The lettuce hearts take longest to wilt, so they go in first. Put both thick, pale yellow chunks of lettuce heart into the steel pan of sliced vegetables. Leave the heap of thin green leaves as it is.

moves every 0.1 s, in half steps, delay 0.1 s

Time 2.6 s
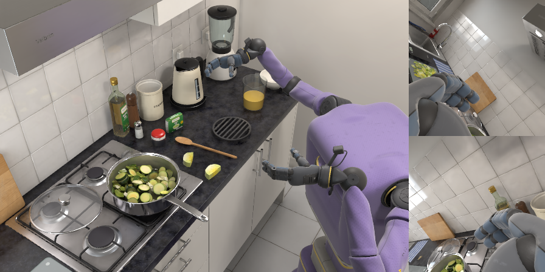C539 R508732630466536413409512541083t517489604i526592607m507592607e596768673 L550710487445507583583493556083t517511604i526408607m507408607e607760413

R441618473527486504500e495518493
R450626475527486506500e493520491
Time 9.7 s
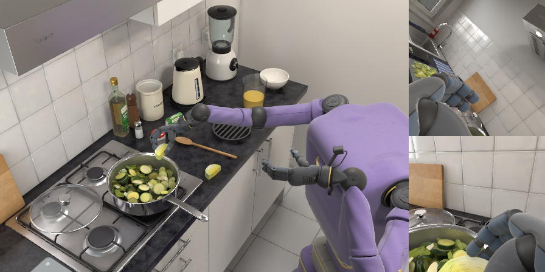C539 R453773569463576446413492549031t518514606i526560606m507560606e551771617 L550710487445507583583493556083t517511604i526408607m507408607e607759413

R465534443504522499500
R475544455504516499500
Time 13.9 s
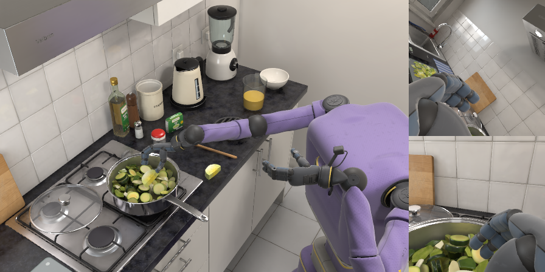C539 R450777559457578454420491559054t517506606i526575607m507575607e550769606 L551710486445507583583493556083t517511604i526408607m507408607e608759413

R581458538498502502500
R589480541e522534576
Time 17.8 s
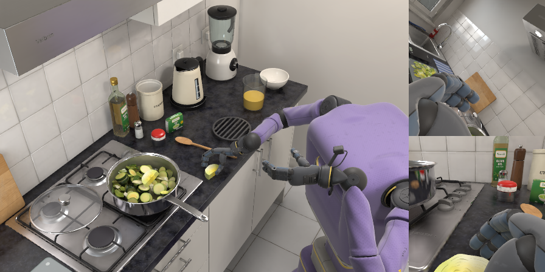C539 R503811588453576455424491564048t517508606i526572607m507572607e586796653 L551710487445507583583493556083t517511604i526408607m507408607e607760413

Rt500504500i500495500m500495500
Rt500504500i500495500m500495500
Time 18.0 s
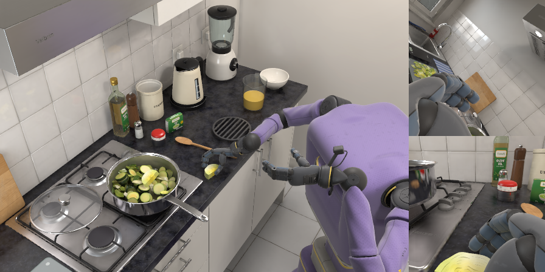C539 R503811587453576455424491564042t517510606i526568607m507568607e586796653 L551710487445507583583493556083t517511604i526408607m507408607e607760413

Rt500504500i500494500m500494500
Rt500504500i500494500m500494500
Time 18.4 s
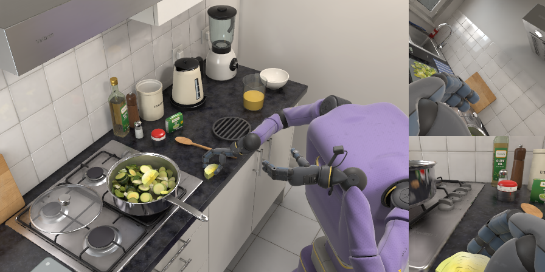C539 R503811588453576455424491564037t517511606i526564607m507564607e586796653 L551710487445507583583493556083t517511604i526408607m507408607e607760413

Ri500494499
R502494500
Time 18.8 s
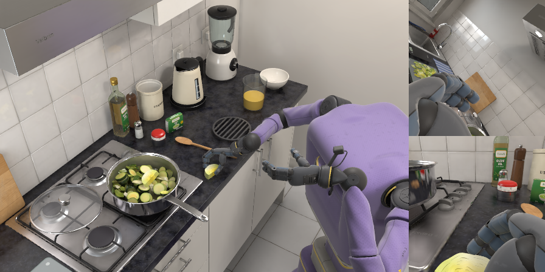C539 R503810587453576455424491564038t517509606i526563607m507563607e585795653 L551710487445507583583493556083t517511604i526408607m507408607e607760413

R495440497e475480496
R489426494t500502500i500499500m500499500e464476489
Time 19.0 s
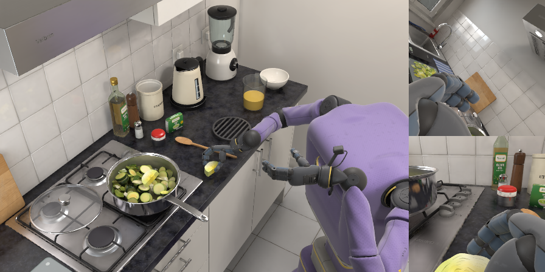C539 R502804587453576455424491564038t517509606i526563607m507563607e583793653 L551710487445507583583493556083t517511604i526408607m507408607e607760413

R480422489t500506499i500497499m500498499e458478478
R473428484t500510499i500494498m500497499e455482468
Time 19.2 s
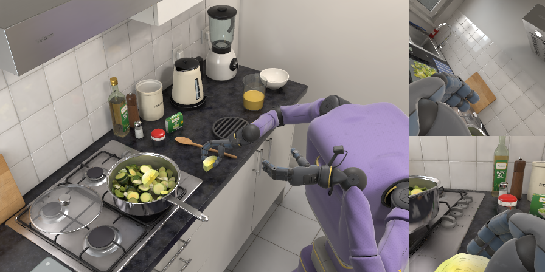C539 R500796586453576455424491564037t517510606i526562607m507563607e578791651 L551710487445507583583493556083t517511604i526408607m507408607e607760413

R469438482t500512499i500493498m500496499
R473450484
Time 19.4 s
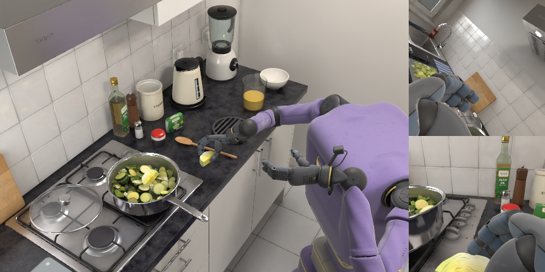C539 R497789584453576455424491564035t517512606i526562606m507562606e574789647 L551710487445507583583493556083t517511604i526408607m507408607e608760413

R484468490t500511499i500492498m500495499
hold
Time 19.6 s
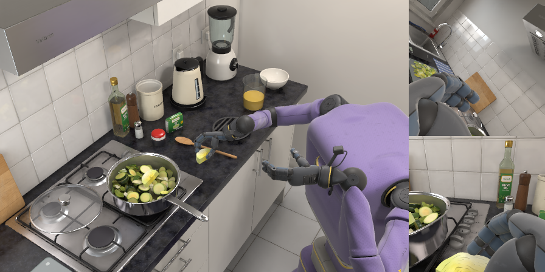C539 R494785583454576455424491564034t518512606i526562606m507562606e571788645 L550710487445507583583493556083t517511604i526408607m507408607e608760413

hold
hold
R488482488
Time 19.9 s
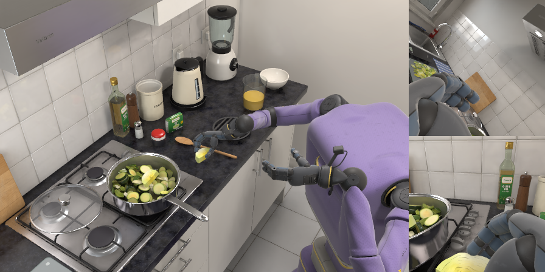C539 R494785583453576455424491564033t518512606i526561606m507561606e571788645 L551710487445507583583493556083t517511604i526408607m507408607e608760413

R471466472500498500500
R455458458498494500500
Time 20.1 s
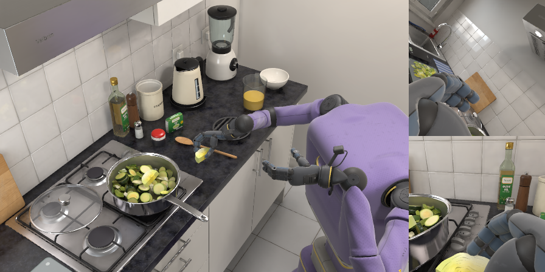C539 R492783581453576455424491564033t518512606i526561606m507561606e567787641 L551710487445507583583493556083t517511604i526408607m507408607e608760413

R443456448498490502500
R432458440498488502500e452468437
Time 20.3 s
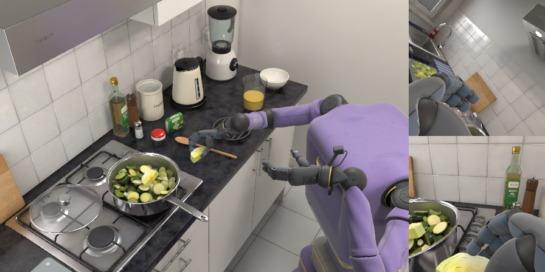C539 R487779576455576453422492562033t518512606i526561606m507561606e563785634 L551710487445507583583493556083t517511604i526408607m507408607e608760413

R425464435496486503500
R423474431496486503500
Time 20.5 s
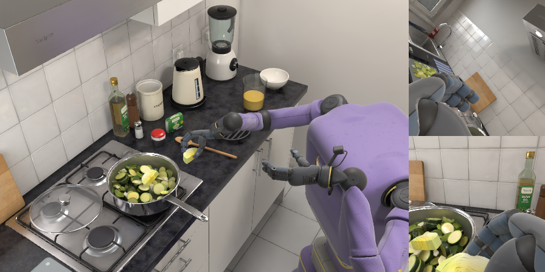C539 R479775569457575451419491558033t518512606i526561606m507561606e558781627 L551710487445507583583493556083t517511604i526408607m507408607e607760413

R420484427496486503500
R422494429496486503500
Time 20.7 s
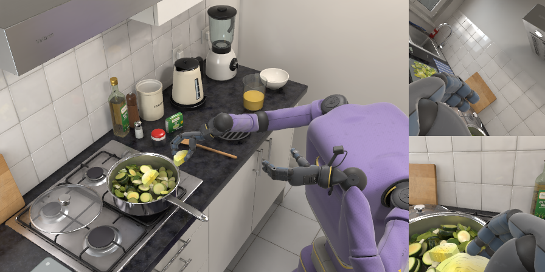C539 R470772561459575447416492553033t518512606i526561606m507561606e554777618 L551710487445507583583493556083t517511604i526408607m507408607e607760413

R425504433496488503500
R434522441498490502500
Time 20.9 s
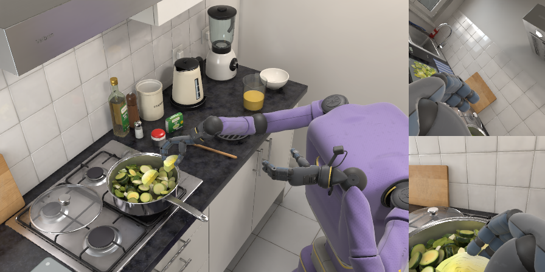C539 R461773553462574444413492549033t518512606i526561606m507561606e551773609 L551710487445507583583493556083t517511604i526408607m507408607e607759413

R446538452498490502500
R461550468498494502500
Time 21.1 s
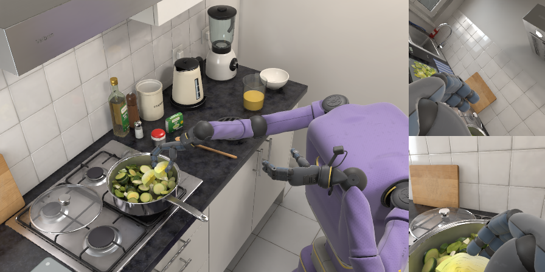C539 R454776546464574443411492545033t518512606i526561606m507561606e550771601 L551710487445507583583493556083t517511604i526408607m507408607e607759413

R475554480498498502500t498510498
R486552488
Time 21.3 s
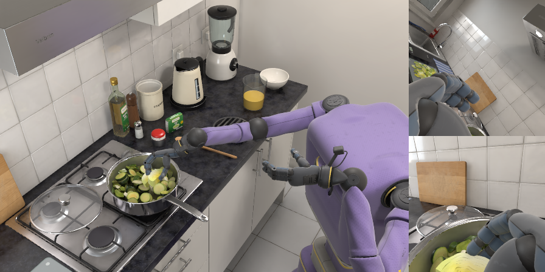C539 R450781543465573441410492544033t518512606i526561606m507561606e550770597 L551710487445507583583493556083t517511604i526408607m507408607e607759413

R493542493
R497532496
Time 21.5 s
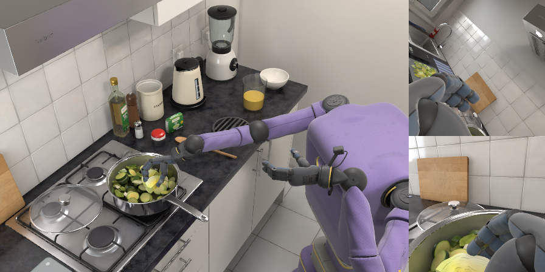C539 R449787541465573441410492543033t517512605i526561606m507561606e550771595 L551710487445507583583493556083t517511604i526408607m507408607e608759413

R500522498t500508500i500495499m500497500
R502510502t500503500i500498500m500499500
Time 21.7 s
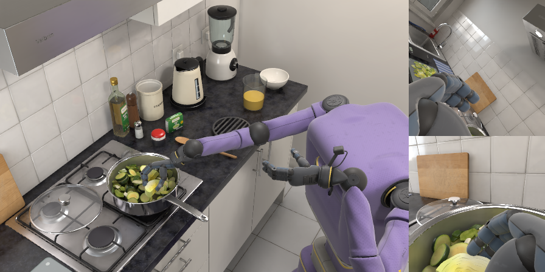C539 R448790540465573441410491543033t517512605i526561606m507561606e551772593 L551710487445507583583493556083t517511604i526408607m507408607e608759413

R502502502t500499500i500501500m500501500
Rt500497500i500503500m500503500
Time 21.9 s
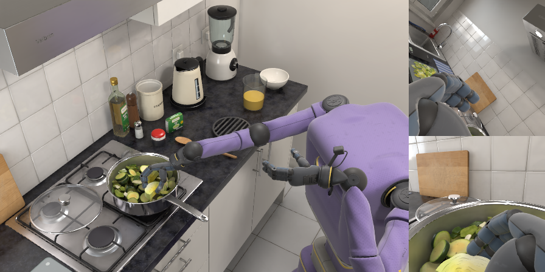C539 R448791540464573441410491544034t517511606i526561607m507561607e551772593 L551710487445507583583493556083t517511604i526408607m507408607e608759413

Rt500495500i500505500m500505500
Rt500493500i500510500m500512500
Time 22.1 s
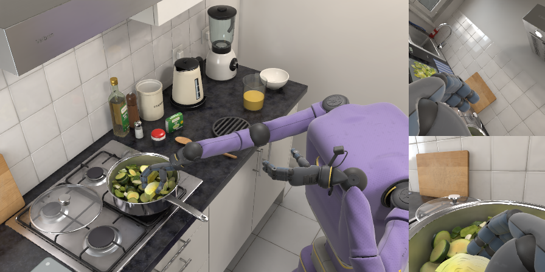C539 R448792540464573441410491544038t517509605i526563607m507563607e551772593 L551710487445507583583493556083t517511604i526408607m507408607e608760413

Rt500495500m500512500
Rt500498500m500511499
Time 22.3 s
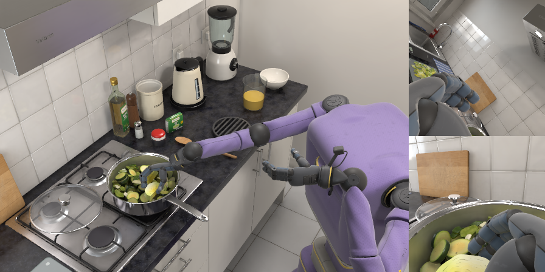C539 R448792540464573441410491544048t517506606i526569607m507569607e551772593 L551710487445507583583493556083t517511604i526408607m507408607e608760413

Rt500501500m500504500
Rm500501500
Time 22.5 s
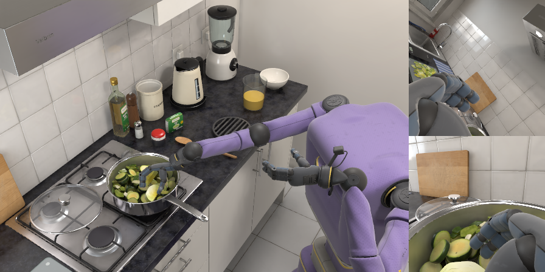C539 R448792540464573441410491544054t517504605i526574606m507574606e551772593 L551710487445507583583493556083t517511604i526408607m507408607e608760413

Rt500503500m500499500
Rm500499500
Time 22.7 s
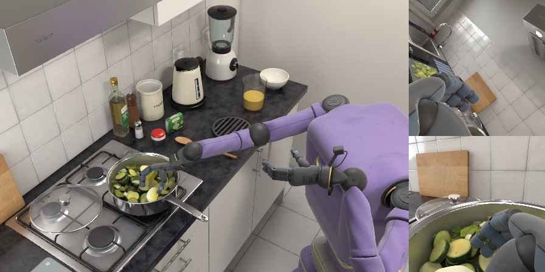C539 R448792540464573441410491544053t517505605i526574607m507574607e551772593 L551710487445507583583493556083t517511604i526408607m507408607e608760413

hold
hold
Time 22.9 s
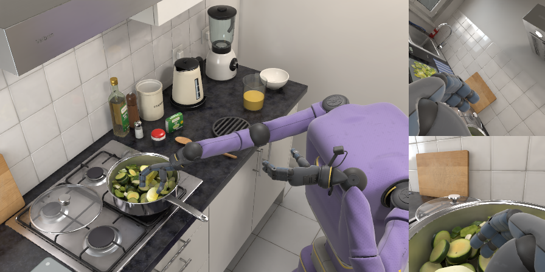C539 R448792540464573441410491544051t517507605i526573607m507573607e551772593 L551710487445507583583493556083t517511604i526408607m507408607e608760413

hold
R505496503
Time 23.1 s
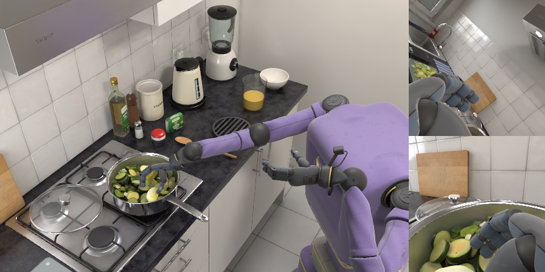C539 R448792540464573441410491544050t517507605i526573607m507573607e551772593 L551710487445507583583493556083t517511604i526408607m507408607e608760413

hold
R505496503
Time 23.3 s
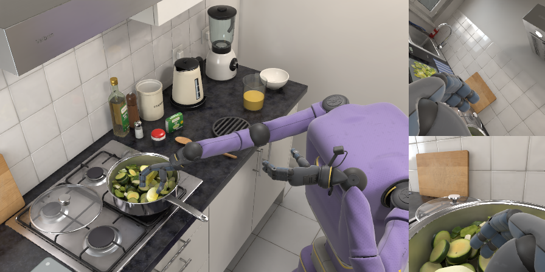C539 R448791541464573441410491544050t517507605i526573607m507573607e551772593 L551710487445507583583493556083t517511604i526408607m507408607e608760413

hold
hold
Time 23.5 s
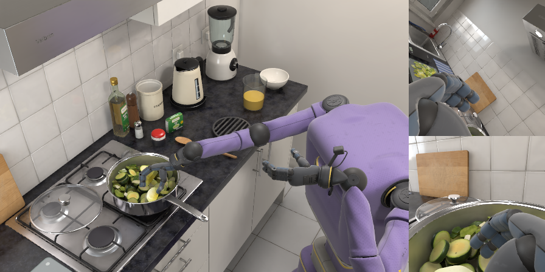C539 R448791541464573441410491544050t517507605i526573607m507573607e551772593 L551710487445507583583493556083t517511604i526408607m507408607e608760413

hold
hold
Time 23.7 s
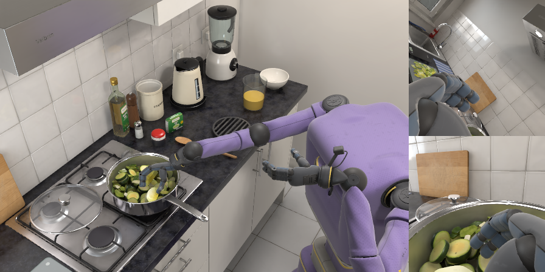C539 R448791541464573441410491544050t517507605i526573607m507573607e551772593 L551710487445507583583493556083t517511604i526408607m507408607e608760413

hold
hold
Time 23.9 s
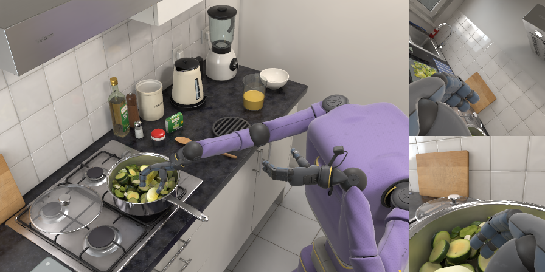C539 R448791541464573441410491544050t517507605i526573607m507573607e551772593 L551710487445507583583493556083t517511604i526408607m507408607e608760413

hold
hold
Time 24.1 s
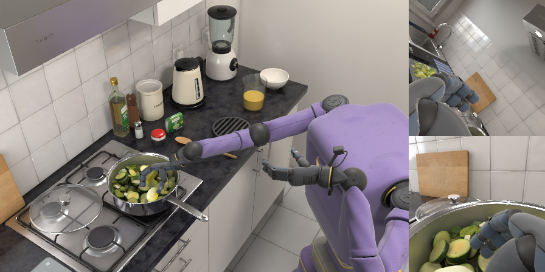C539 R448791541464573441410491544050t517507605i526573607m507573607e551772593 L551710487445507583583493556083t517511604i526408607m507408607e608760413

hold
hold
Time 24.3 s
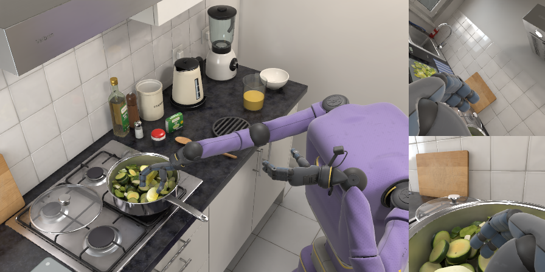C539 R448791541464573441410491544050t517507605i526573607m507573607e551772593 L551710487445507583583493556083t517511604i526408607m507408607e608760413

hold
R507482505
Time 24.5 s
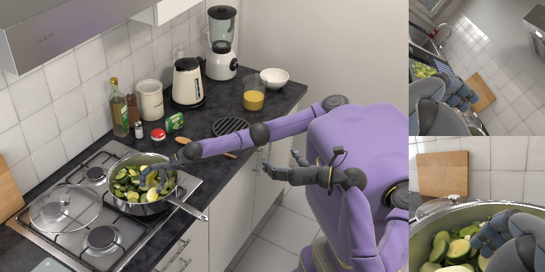C539 R448791541464573441410491544050t517507605i526573607m507573607e551772593 L551710487445507583583493556083t517511604i526408607m507408607e608760413

R510464511
R513450518e494486525
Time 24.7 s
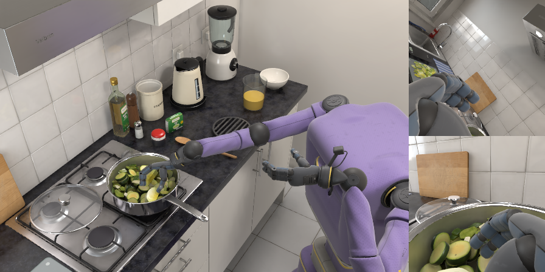C539 R448788541464573441410491544050t517507605i526573607m507573607e551772595 L551710487445507583583493556083t517511604i526408607m507408607e608760413

R518440526500498500500t500494500i500506500m500506500
R526434538498494500500t500483499i500518500m500517500
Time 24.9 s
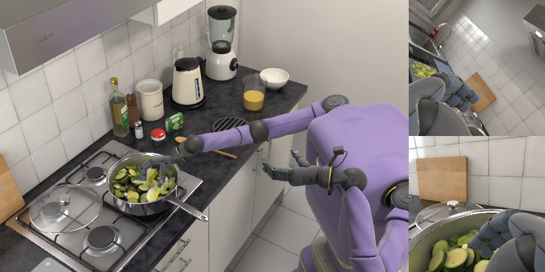C539 R450782544464573441410491543052t517507606i526574607m507574607e550770599 L551710487445507583583493556083t517511604i526408607m507408607e608760413

R536432549494492503500t500483499i500518500m500517500
R544442562492490503500m500513500
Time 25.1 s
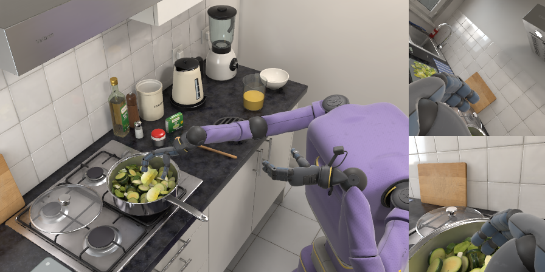C539 R453775549465571439409491541076t517494605i526586607m507586607e550771607 L551710487445507583583493556083t517511604i526408607m507408607e608760413

R548452565494488503500t500495499
R548462563494488503500
